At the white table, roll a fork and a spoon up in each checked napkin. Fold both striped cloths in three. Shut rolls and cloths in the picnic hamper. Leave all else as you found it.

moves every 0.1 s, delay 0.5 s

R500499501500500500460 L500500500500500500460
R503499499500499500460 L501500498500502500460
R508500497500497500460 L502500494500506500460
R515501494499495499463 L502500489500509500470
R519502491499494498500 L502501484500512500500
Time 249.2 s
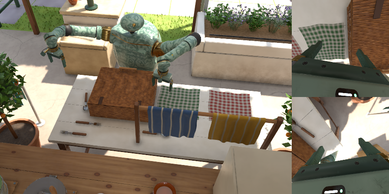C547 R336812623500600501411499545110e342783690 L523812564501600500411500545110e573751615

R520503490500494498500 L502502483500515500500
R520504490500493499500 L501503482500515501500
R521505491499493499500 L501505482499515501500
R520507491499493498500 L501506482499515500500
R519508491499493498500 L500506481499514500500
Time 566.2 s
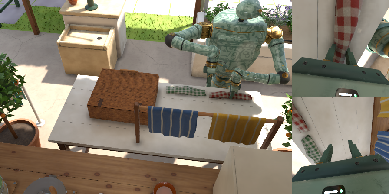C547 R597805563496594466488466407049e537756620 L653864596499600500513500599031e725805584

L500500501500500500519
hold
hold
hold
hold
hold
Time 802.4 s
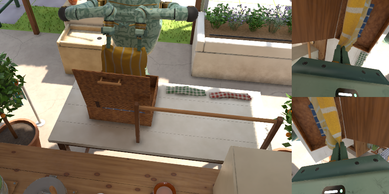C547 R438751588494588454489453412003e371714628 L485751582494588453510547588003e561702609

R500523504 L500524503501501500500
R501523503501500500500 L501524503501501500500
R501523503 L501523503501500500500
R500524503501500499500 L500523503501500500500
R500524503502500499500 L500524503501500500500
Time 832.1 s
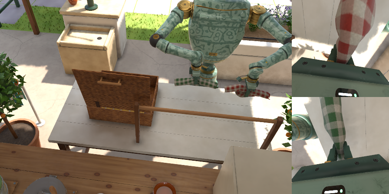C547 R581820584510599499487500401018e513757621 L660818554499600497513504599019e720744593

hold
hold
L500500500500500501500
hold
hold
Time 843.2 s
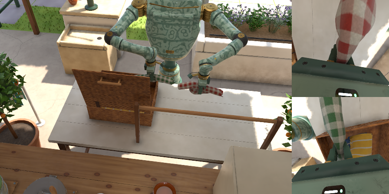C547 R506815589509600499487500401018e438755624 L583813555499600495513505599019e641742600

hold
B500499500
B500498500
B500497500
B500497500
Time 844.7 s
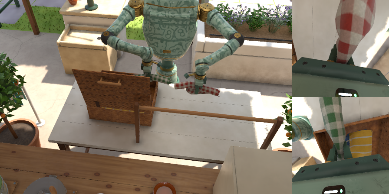C547 R501815589509600499487500401018e432755624 L578813556499600495513505599019e636742601

B501490500
B501490500
B500489500
B500489500
B501489500
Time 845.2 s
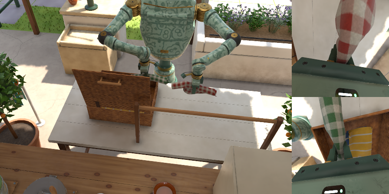C547 R497815590509600499487500401018e427755625 L573813556499600495513505599019e631742601

B501490500
B500490501
B500490501
B501490500
B501490500
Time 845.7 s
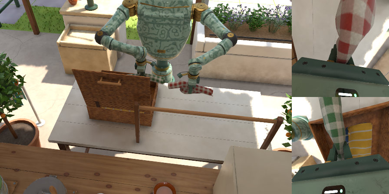C547 R490815590509600499487500401018e421755625 L567813557499600495513505599019e625742602

B500491500
B500492500
B501492500
B501493500
B500494500
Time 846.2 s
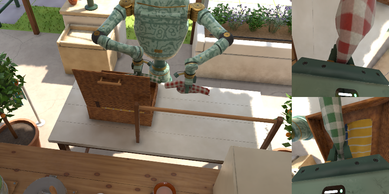C547 R485815591509600499487500401018e416755625 L562813557499600495513505599019e620742602

B500494500
B500495500
B500496500
B500497500
B500497500
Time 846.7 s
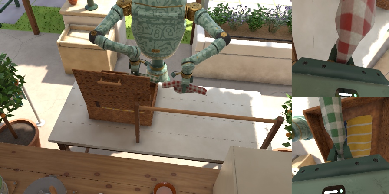C547 R480815591509600499487500401018e411755626 L557813558499600495512505599019e615742602

hold
hold
hold
B500499500
B500498500
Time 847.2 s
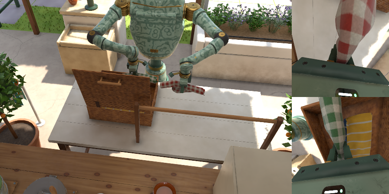C547 R478815591509600499487500401018e409755626 L555813558499600495512505599019e613742603

B501496500
B501495500
B500495500
B500495500
B500494500
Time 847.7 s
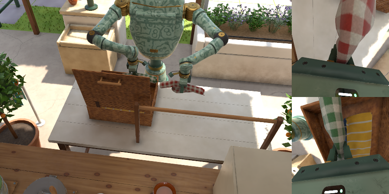C547 R477815591509600499487500401018e408755626 L554813558499600495513505599019e612742603

B500493500
B500492500
B501491500
B501491500
B501491500
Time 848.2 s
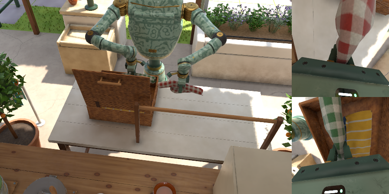C547 R475815592509600499487500401018e406755626 L552813558499600495513505599019e610742603

B500490500
B500490500
B500490500
B501490500
B501489500
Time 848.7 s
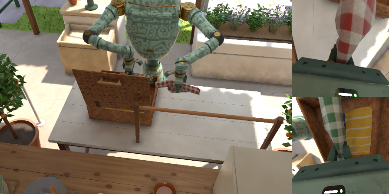C547 R470815592509600499487500401018e401755626 L547813558499600495513505599019e605742603

B501489500
B500489500
B500490500
B500490500
B501490501
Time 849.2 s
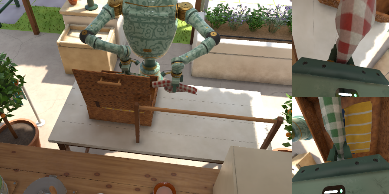C547 R465815593509600499487500401018e396755627 L542813559499600495513505599019e600742604

B501490501
B501491500
B500491499
B500492500
B500493500
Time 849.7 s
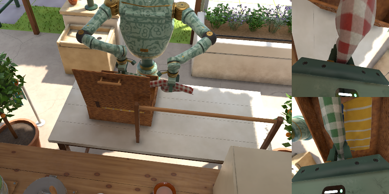C547 R460815593509600499487500401018e390755628 L537813560499600495513505599019e594742604

B501493500
B501494500
B500495500
B500495500
B500496500
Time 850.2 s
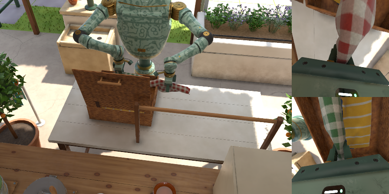C547 R454815593509600499487500401018e385755628 L531813560499600495512505599019e589742605

B500497500
hold
hold
B500499500
hold
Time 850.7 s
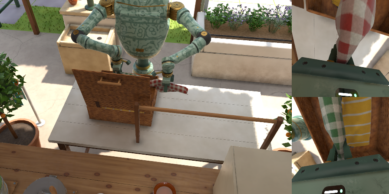C547 R451815593509600499487500401018e382755628 L528813560499600495512505599019e586742605

B500497500
B500496500
B500494500
B501493500
B501492500
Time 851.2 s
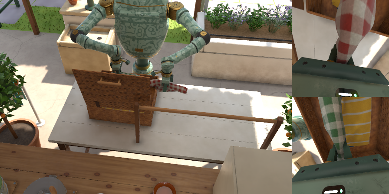C547 R450815594509600499487500401018e381755628 L527813560499600495512505599019e585742605

B500491500
B500491500
B501490501
B501490500
B500490500
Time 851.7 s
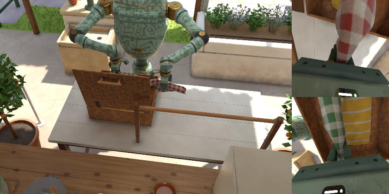C547 R448815594509600499487500401018e378755628 L525813560499600495512505599019e582742605

B500490500
B501490500
B501491500
B500492500
B500493500
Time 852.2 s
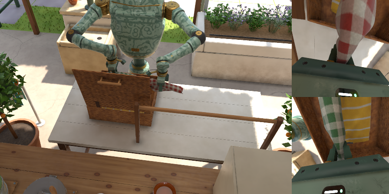C547 R442815594509600499487500401018e373755629 L519813561499600495512505599019e577742606

B500494500
B500495500
B500496500
hold
hold
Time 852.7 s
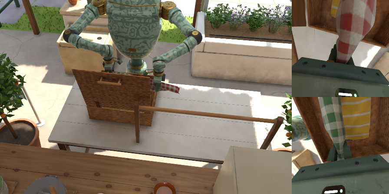C547 R437815594509600499487500401018e368755629 L514813561499600495512505599019e572742606

hold
hold
hold
hold
hold
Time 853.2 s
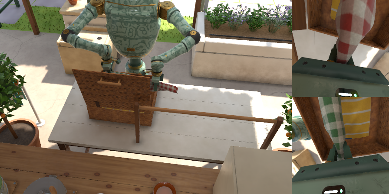C547 R435815595509600499487500401018e366755629 L512813562499600495512505599019e570742607

hold
hold
hold
R506499500
R514500499
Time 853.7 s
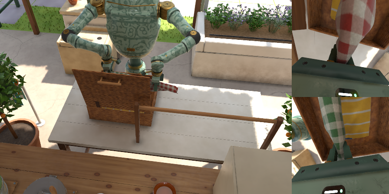C547 R435815595509600499487500401018e366755629 L512813562499600495512505599019e570742607

R521501498
R526502498
R528503497
R527505497
R524509498
R521514499
R517520499500500501500
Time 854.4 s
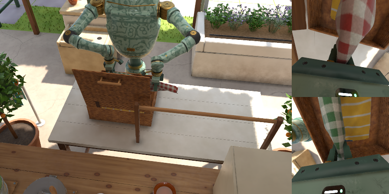C547 R440816594509600499487500401018e370756627 L512813562499600495512505599019e570742606

R512524499
R507526500
R503526500500501500500
R501527500500501501500
R501527500500500501500
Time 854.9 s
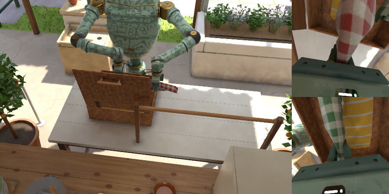C547 R454820593508600499487500401018e383759622 L512813562499600495512505599019e570742606

R501526500
R500523500501500500500
R499517500
R499511500
R500505500
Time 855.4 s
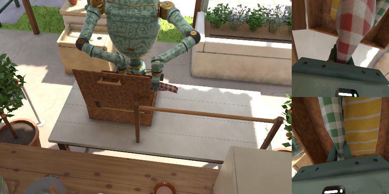C547 R458835592506600500487501401018e389767623 L512813562499600495512505599019e570742606

R500501500500500501500
hold
hold
R500499501
hold
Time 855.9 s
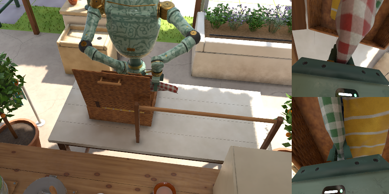C547 R458846592506600501487502401018e392773625 L512813562499600495512505599019e570742607

R500502501
R500506501501500500500
R500509502
R500512503502500501500
R500514504502500501500
R501513505502500501500
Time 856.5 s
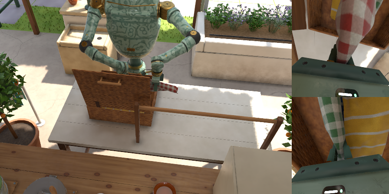C547 R458847592505600501487502401018e393773625 L512813562499600495512505599019e570742607

R501512506502500500500
R501511508502500500500
R501510510502500501500
R502509511502500501500
R502509511502500501500
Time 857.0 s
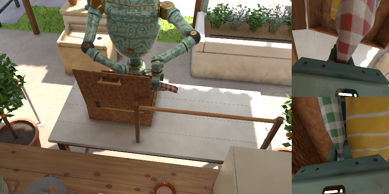C547 R458853594504600504487505401018e395775626 L512813562499600495512505599019e570742607

R501508511502500501500
R501505509
R501503507501500501500
hold
hold
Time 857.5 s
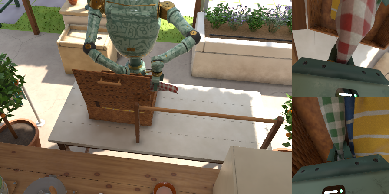C547 R459859598503600508487509401018e398779628 L512813562499600495512505599019e570742606

hold
hold
R500500501500500500516
hold
hold
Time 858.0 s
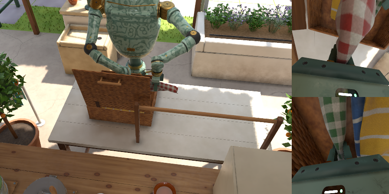C547 R459861602501599510487510401018e399780629 L512813562499600495512505599019e570742606

hold
hold
hold
hold
hold
R499500501
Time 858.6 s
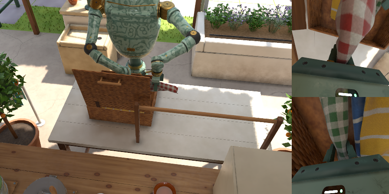C547 R459862602501599510487510401034e399780629 L512813562499600495512505599019e570742607

hold
hold
hold
R500499500500500500518
hold
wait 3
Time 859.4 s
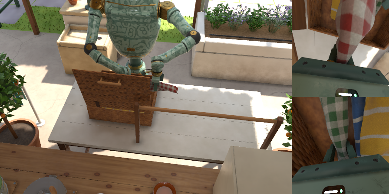C547 R459862602501599510487510401034e399780629 L512813562499600495512505599019e570742607

hold
R500492500
R500483498500499499500
R499474497
R499468497499500500500
R497465496498500500500
R496465497498500500500
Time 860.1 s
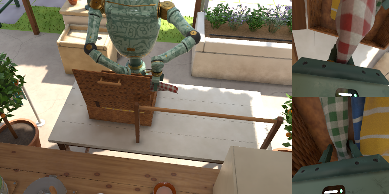C547 R459861602501599510487511401052e399780629 L512813562499600495512505599019e570742607

R495466497498500501500
R494466497498500501500
R492467497498500501500
R489468497498500500500
R484470497498500500500
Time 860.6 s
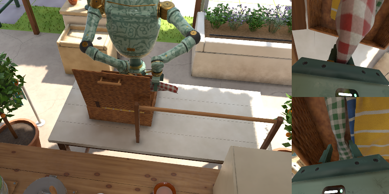C547 R458845600502600508487508401052e393773625 L512813562499600495512505599019e570742607

R479473498498499501500
R475476498498499501500
R473479498498500500500
R471482499
R470484499499500501500
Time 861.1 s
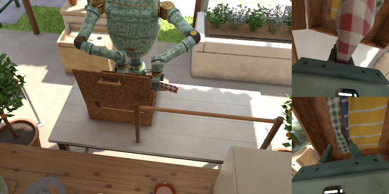C547 R454827598501600504487504401052e386763622 L512813562499600495512505599019e570742607

R469485498
R468487498
R467489499
R467491499
R468493499
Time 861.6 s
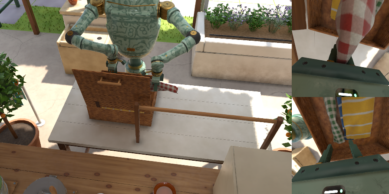C547 R439815596501600500487500401052e373754624 L512813562499600495512505599019e570742607

R470495500
R478497500
R486499500
R493499500
R498499500
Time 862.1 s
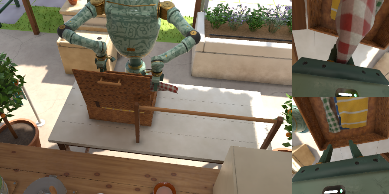C547 R421809595500600500487500401052e360748632 L512813562499600495512505599019e570742607

hold
hold
L493499502
L484499503
L476499503
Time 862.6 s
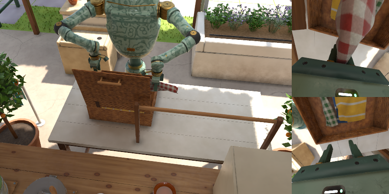C547 R412808595500600500487500401052e353746638 L512813562499600495512505599019e570742607

L471499503
L469500503499500500500
L469500503
L469499503
L469499503499501500500
L469499502
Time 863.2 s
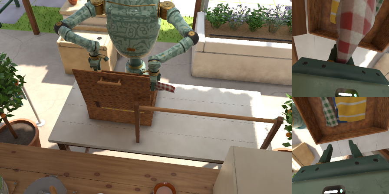C547 R412808595500600500487500401052e354746638 L506813562499600495512505599019e566742604

L468499502
L468499501
L469500501499500500500
L469503500498500500500
L469505498
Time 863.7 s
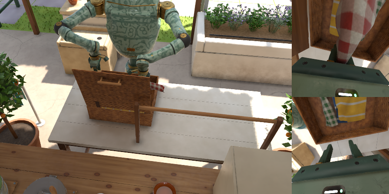C547 R412808595500600500487500401052e354746638 L489813564499600494513506599019e553742599

L470507496499500501500
L472510495498500501500
L477515493
L482520490497500501500
L489524489497500501500
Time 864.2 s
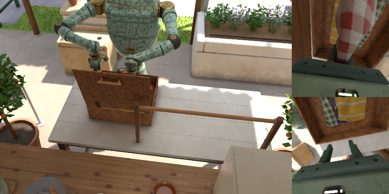C547 R412808595500600500487500401052e354746638 L471814564500600492513508599019e537744596

L495527489497500500500
L499529490497500500500
L500531492
L500530494
L500527496
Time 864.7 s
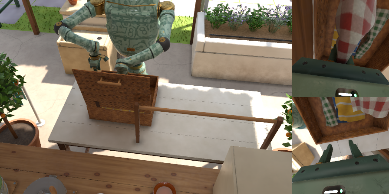C547 R412808595500600500487500401052e354746638 L457821560499599490513510599019e521749598

L501520498
L501513499499500501500
L501506500
L500501500
hold
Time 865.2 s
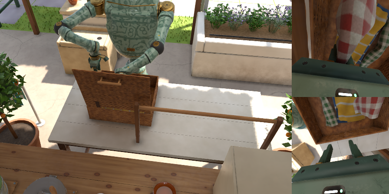C547 R412808595500600500487500401052e354746638 L456835556499599487513513598019e512759602

hold
hold
hold
hold
L500499500
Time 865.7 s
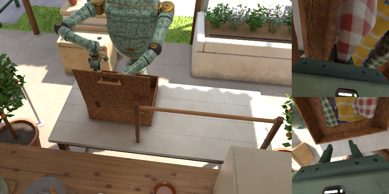C547 R412808595500600500487500401052e354746638 L456843555498599486513514598019e510763605

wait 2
L500499501
hold
L500502502
L501505504501500499500
L501509507502500499500
L501512509
L502512510502499500500
L502511511503499499500
L502511512503500499500
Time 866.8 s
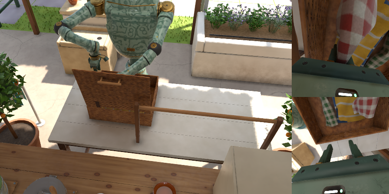C547 R412808595500600500487500401052e354746638 L455844555498599486513514598019e509763605

L502510513503500500500e502503500
L502509513504500500500
L502509513504500499500
L501510513504500499500
L502510511504500500500
